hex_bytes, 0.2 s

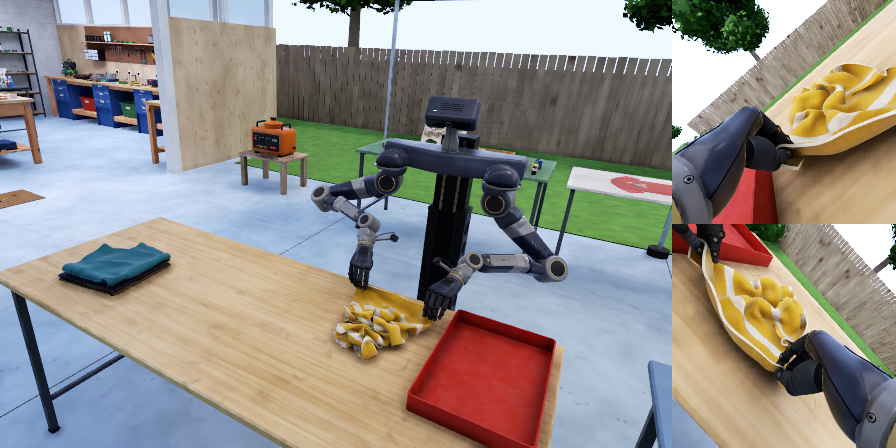R 134 780 1360, -4 99 -16, -21 -16 -96, 0, tips 19 44 122, 22 57 124, 4 48 126, -12 48 122, -28 50 109. L 329 771 1175, -35 87 -33, 63 48 61, 0, tips 15 -39 125, 22 -50 126, 3 -48 125, -13 -47 122, -28 -49 109. Base. Camera 1627, 2 37 93, 100 -4 0

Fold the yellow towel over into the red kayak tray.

79B84E6EF799800817FFF8008107FF80080080080080080080080080080080080083878072E8107D67F8FFF800800800800800800800800800800800800800800800800800800
